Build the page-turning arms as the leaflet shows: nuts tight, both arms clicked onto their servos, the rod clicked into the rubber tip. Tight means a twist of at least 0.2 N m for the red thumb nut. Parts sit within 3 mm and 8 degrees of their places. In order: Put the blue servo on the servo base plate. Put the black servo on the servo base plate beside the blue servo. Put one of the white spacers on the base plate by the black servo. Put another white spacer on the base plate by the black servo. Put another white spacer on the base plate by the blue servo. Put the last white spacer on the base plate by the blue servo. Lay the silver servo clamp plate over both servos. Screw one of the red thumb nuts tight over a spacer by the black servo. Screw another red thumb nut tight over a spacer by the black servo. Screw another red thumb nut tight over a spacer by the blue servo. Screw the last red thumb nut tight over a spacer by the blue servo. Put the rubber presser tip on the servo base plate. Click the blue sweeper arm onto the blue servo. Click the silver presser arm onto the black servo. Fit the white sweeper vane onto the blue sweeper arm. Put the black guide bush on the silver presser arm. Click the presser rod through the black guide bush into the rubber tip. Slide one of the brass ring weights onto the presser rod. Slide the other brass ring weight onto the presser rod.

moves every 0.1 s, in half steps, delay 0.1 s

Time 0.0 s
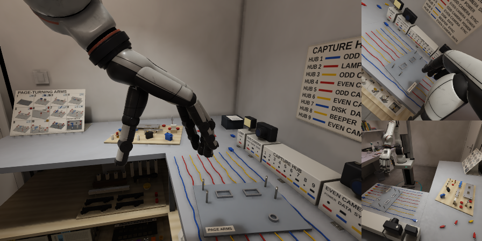C515 R491537332501600500592499538136t521485675i530648677m506649678r482650673l460647646e378435267

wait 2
Ri501500500m501500500r500485502l500497502
Ri503500500m502500500r501441491l502469509
Rm503500500r502418458l509424494
Ri502501500r503434425l510416453
Rr502473443l505453435
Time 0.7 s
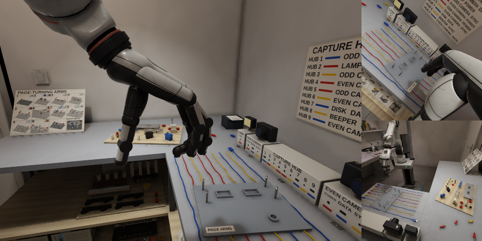C515 R491537332501600500592499538136t521485675i533649677m509649678r484561625l468565634e378435267

Rr501495475l502490452
R500500500l500501485
Rr501500497l501500497
Rr501500497l501500497 B503501503
R499498497r500500497l501500497 B510505510
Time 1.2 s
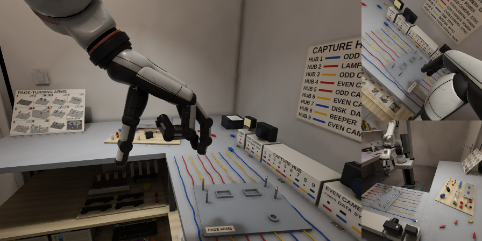C515 R491537333501600500592499539136t521484675i533648677m509649678r486556598l470555587e378435268

Rr500500497l500500498 B520511519
B530516527
Rr500501498 B539521536
Rr500501498 B546525543
B551528548
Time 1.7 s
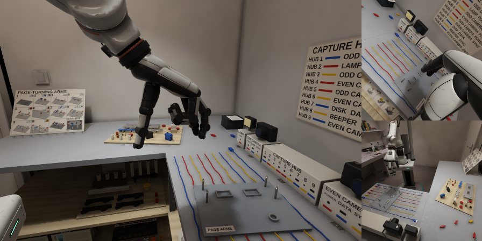C515 R495537362501600500587499549136t521484675i533648677m509649678r486557595l470555585e390435284

B554530551
B557531554
B556531554
B555531553
B552529549
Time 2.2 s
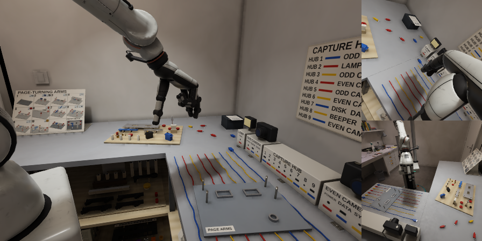C515 R494537412501600500576500565136t521484675i533648677m509649678r486557594l470555585e406435315

B547526544
B540521538
B532516530
B523512521
B513507512
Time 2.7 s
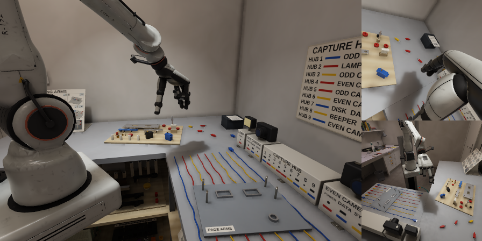C515 R488537444501600500567500574136t521484675i533648677m509649678r486557594l470555585e413435335

hold
hold
hold
hold
hold
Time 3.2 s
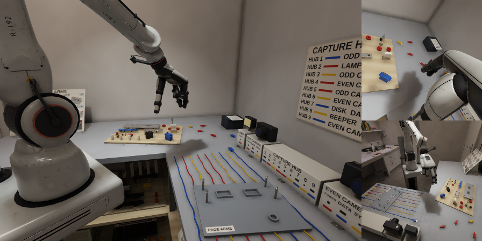C515 R487537447501600500566499575136t521484675i533648677m509649678r486557594l470555585e414435339

R501504498
R501516498e500516500
R499528497e498534499
R499538497e498542499
R500546500e501540503
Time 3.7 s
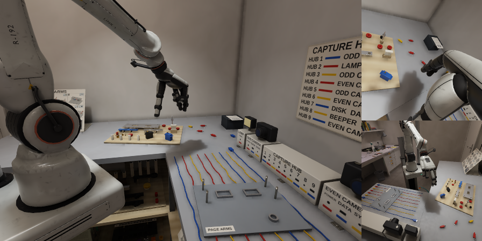C515 R487543447501600500566499575136t521484675i533648677m509649678r486557594l470555585e414441339

R500552500e504540505
R500546500e502540501
R501538498e500540500
R501538498e498540499
R499540497e500540500
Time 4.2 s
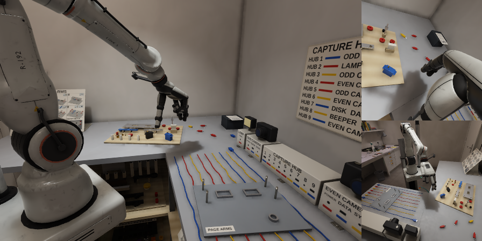C515 R487555447501600500566499575136t521484675i533648677m509649678r486557594l470555585e414452339

R498538499e498540499
R500536500e498540499
R501536498e500540500
R501536498e500540500
R501538498e500540500
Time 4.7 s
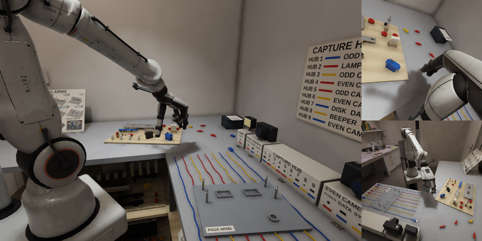C515 R487565447501600500566500575136t521484675i533648677m509649678r486557594l470555585e414461339

R500540500e500540500
R500540500e500540500
R501534498e499542497
R501526498e496542494
R499514497e497528496
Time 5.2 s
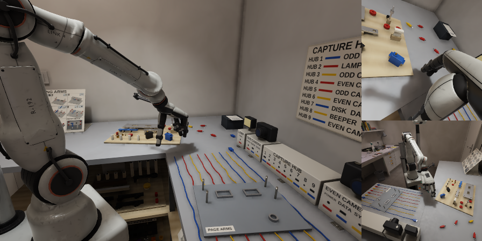C515 R487575447501600500566499575136t521484675i533648677m509649678r486557594l470555585e414472339

hold
R500500500
hold
hold
hold
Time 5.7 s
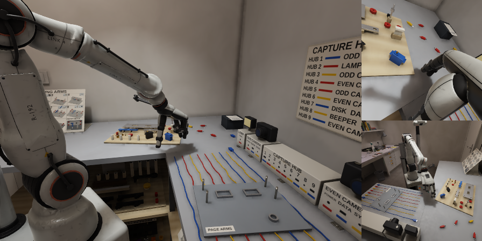C515 R487577447501600500566499575136t521484675i533648677m509649678r486557594l470555585e414475339

R500470500t500505501i500495501m500495500
R500442504t500510502i500489501m500489500
R499428515t500512501i501490500m500488500
R497434528t500512500m500488500
R496442547499498502500t500510500i500493499m500488500
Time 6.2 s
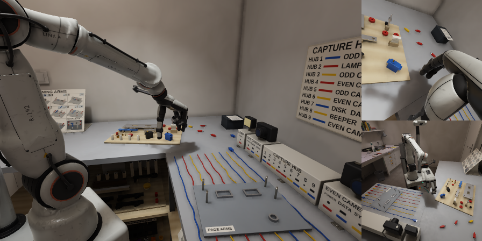C515 R487565449501600500566499575118t522497677i534635679m509637678r486557594l470555585e413476337

R494454564t500511500i500490500m500488500
R494476578500498500500t500511500i500489500m500488500
R493492584500496500500t500510500i500489500m500488500
R492508577t500510500i500489500m500488500
R494520569t500509500i500489500m500488500
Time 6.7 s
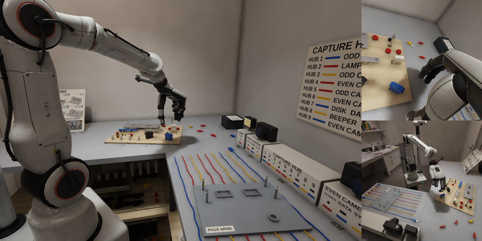C515 R485557469500600499564501577083t522514677i534619678m509617678r486557594l470555585e420475348

R496530547t500509500i500488500m500488500
R497536528t500509500i500488500m500488500
R500524509t500510500i500487500m500488500
R500508500t500510500i500489500m500495500
Rt500511500m500496500
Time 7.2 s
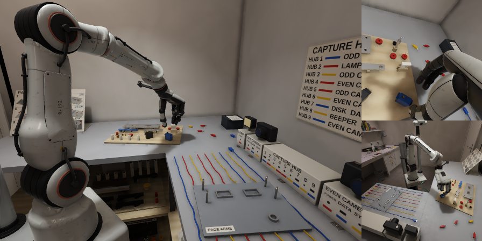C515 R484564479500600499564501577048t522529677i534599678m509597678r486557594l470555585e425476358

Rt500503499i500497499m500497499l500500499
Rt501512497i499492498m500492498r500500497l500501497
Rt500503500i500499500m500499500r499500500l500501500
R500498496t500508499i500497500m500498500r500500499l501500499
Rt499497501i501504501m500503501r500500501l501500501
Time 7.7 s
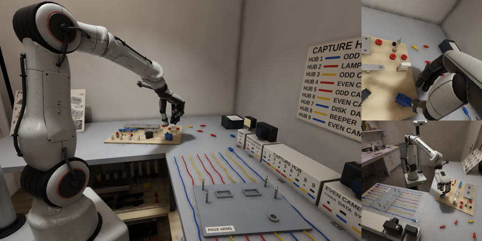C515 R484564479500600500564500577029t522541676i533591678m509592677r486557593l470556584e425476358

hold
R501498498l500500501
Ri500501500
hold
R496508498
R491526500500498500500
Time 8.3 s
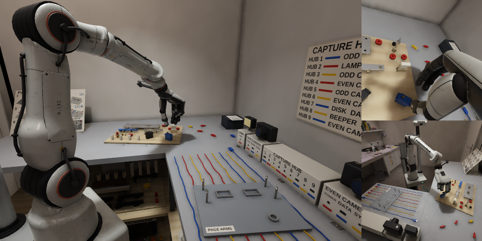C515 R484564478500600500564500577034t521539676i534594678m509594678r486557594l470556584e425476358

R488540501
R488542501
R491538500
R495536497
R499532497
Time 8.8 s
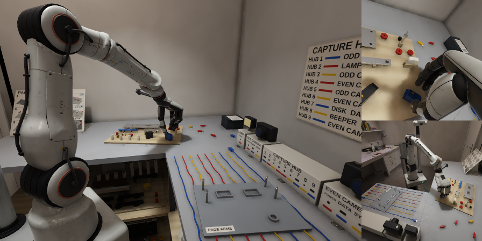C515 R481575479500600499563500577034t521539676i534594678m509594678r486557594l470556584e425476360

R499532497
R501524498
hold
hold
hold
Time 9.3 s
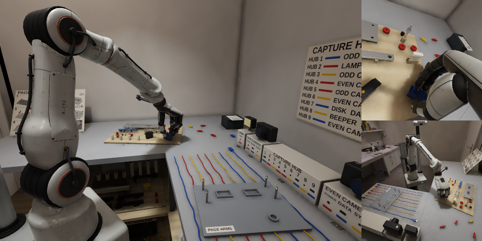C515 R481581479500600500563500577034t521539676i534594678m509594678r486557594l470556584e426476362

Rt500504500i500495500m500495500
hold
Rt500504500i500495500m500495500
Rt500504500i500495500m500495500
Ri500495500m500495500
Rt500503500i500494500m500495500
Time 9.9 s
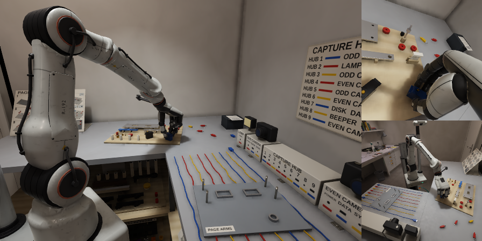C515 R481581479500600500563500577022t521544676i534588678m509587678r486557594l470556584e426476362

Rt500504500i500494500m500495500
Rt500503499i499498499m500499499
Rt501510497i499497498m500497498r500500497l500500498
Rt502517495i498494497m500494496r500500496l501500496
Rt502518494i498491497m500492496r500500496l501501496
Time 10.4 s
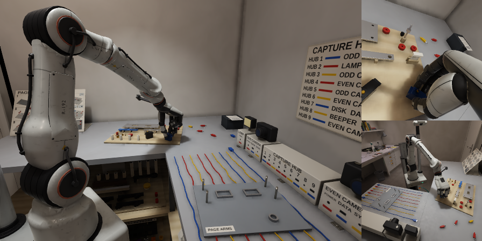C515 R481581479500600500563500577017t521546676i534584678m509583678r486557593l470556584e426476362

Rt501517495m499491496r500500496l501501496
Rr500500496l501501497
Rr500501496l501501497
Rm500492497r500501496l500501497
R499484497
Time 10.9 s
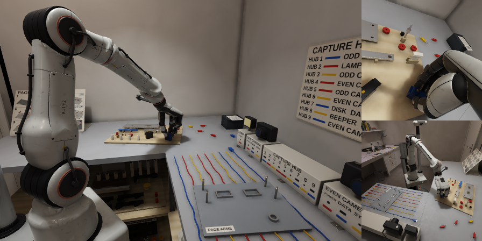C515 R481581479500600500563500577015t521547676i533584678m508583677r486557586l470557577e426476362

R500460496r499501496l500501497
R504438488502506501500
R510428476500514500500
R517434462500522500500r500502498l500501498
R522448448500530500500
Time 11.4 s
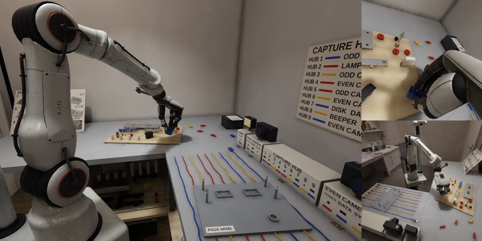C515 R483568475500600500569499573015t521547676i533584678m509583678r486558581l469559573e423475355

R526464441497534501500
R527476439497536501500
R527488438498538499500
R527494438498538499500
R527498439496536500500
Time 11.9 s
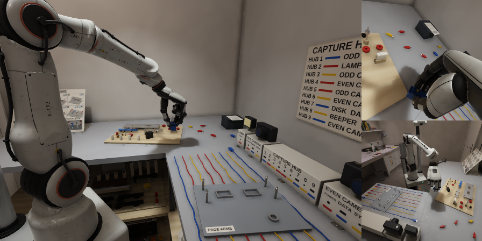C515 R489560461500600501587500549015t521547676i533584678m509583678r486560579l469560572e420475347

R527500439496536500500
R527500439498536499500
R527500438498536499500
R527500439496536500500
R527500439496536500500
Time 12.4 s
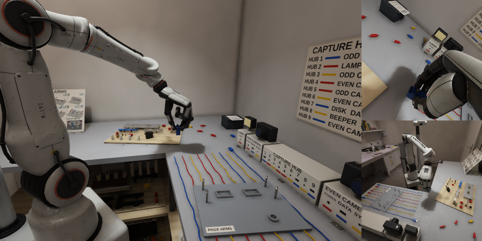C515 R496560445500600502599500517015t521547676i533584678m509583678r486560579l469560572e418475343

R527500439498536499500
R527500439498538499500
R527500438496538500500
R527500438496536500500
R527500439497536501500
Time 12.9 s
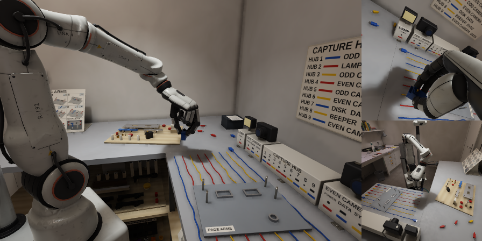C515 R504560427500600501598501479015t521547676i533584678m509583678r486560579l469560572e417475342

R525502439497536501500
R527502438496538500500
R527500439496538498500
R526500441498536499500
R527500439497536501500
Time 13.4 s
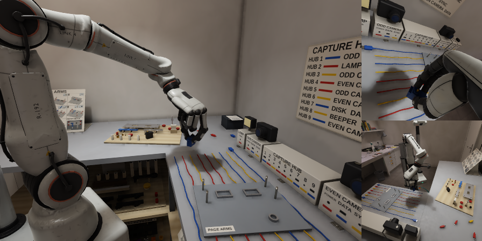C515 R511560412500600501586501450015t521547676i533584678m509583678r486560579l469560572e417475344

R527500438497538501500
R527500438497538501500
R527500439497536501500
R527500439496536498500
R527502439496536498500
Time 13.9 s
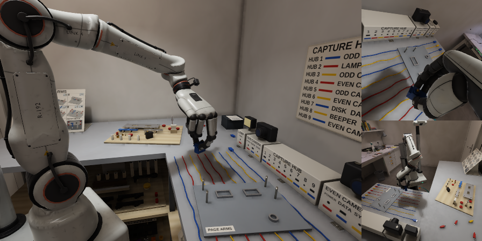C515 R519560394499600502562502422015t521547676i533584678m509583678r486560579l469560572e420475347

R527502439497538501500
R527502439497538501500
R527504439497536501500
R527508439498536499500
R527514439498536499500
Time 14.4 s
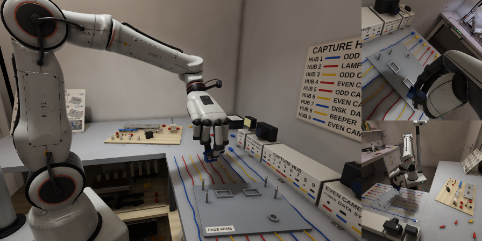C515 R525561380499600501534502406015t521547676i533584678m509583678r486560579l469560572e425475351

R521522446497532501500
R517532459497524501500
R511532474498516499500
R504516488
hold
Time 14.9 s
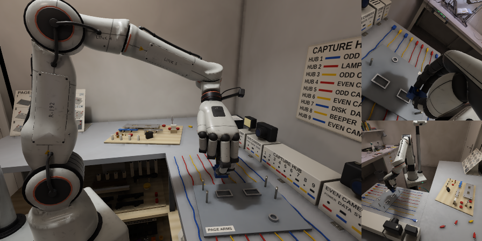C515 R531567367499600501509502400015t521547676i533584678m509583678r486560579l469560572e434476354

hold
hold
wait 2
R499500502
hold
hold
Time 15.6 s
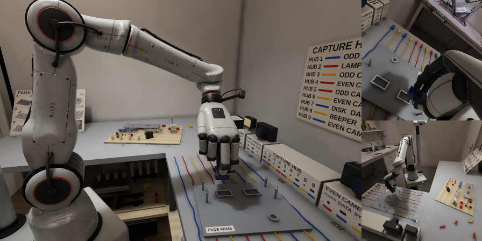C515 R531568367500600501509501400015t521547676i533584678m509583678r486560579l469560572e434476354

hold
R502508496
R503520495500498500500
R505524496498498499500
R505522496498498499500
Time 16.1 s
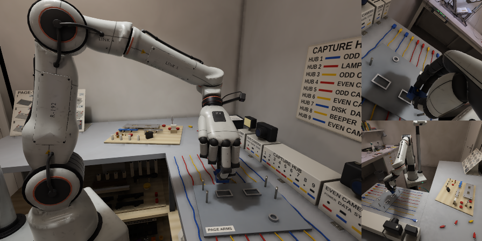C515 R531571367500600501509501400015t521547676i533584678m509583678r486560579l469560572e434476354

R505524496
R505524496
R505522496498498499500
R505520496
R502514496
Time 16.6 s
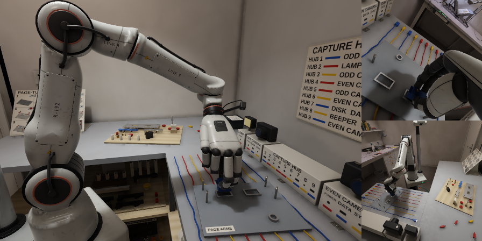C515 R533578366500600499511499401015t521547676i533584678m509583678r486560579l469560572e437477356

R498508495
R497504496
R497504496
R499506497
R500508500
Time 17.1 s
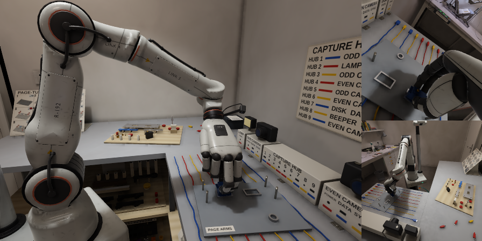C515 R533580365500600499511499401015t521547676i533583678m509583678r486560579l469560572e438477356

hold
hold
hold
Rt501508498i500496499m500495498
Rt499500500i500499500m500499500
Rt500499500i500501500m500501500
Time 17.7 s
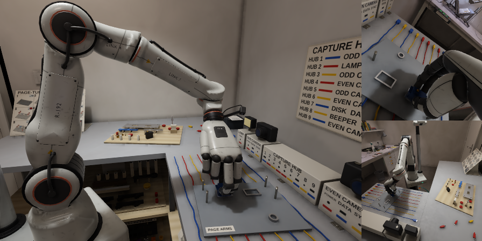C515 R533581365500600499511499401016t521547676i534584678m509583678r486560579l469560572e438477356

Rt500499500i499502500m500502500
Rt500499500i500503500m500502500
Rt500498500i500503500m500503500
R498500499t500493500i500508500m500508500r500500504l501498505
Rm500508500r500498505l500498504
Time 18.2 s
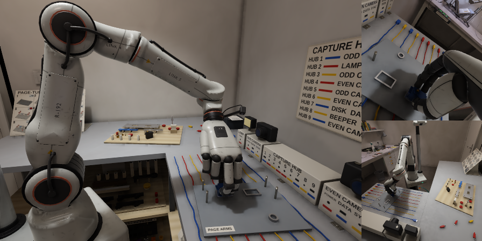C515 R533581365500600499511499401023t521543676i533588678m509587678r486560580l469559572e438477356

Rt500497500r500497510l501497508
Rr500498508l500499505
Rr500500506l500500504
Rr500500503l500500502
Rr500500503l501500502
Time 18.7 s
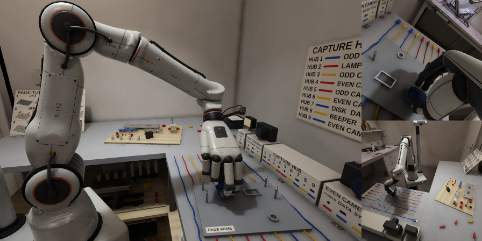C515 R533581365500600499511499401034t521539676i533594678m509594678r486557591l469557581e438477356

Rl501500502
Rl501500502
R500486500l500499502
R500466500l500499501
R497448501
R495442504500498500500
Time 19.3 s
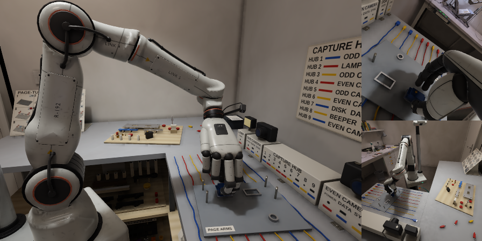C515 R533578365500600499511499401034t521539676i533594678m509594678r486557594l470556585e437477355

R486444518500496500500
R473450540500494500500
R457462561500492500500
R450476576499490502500
R445490582499490502500
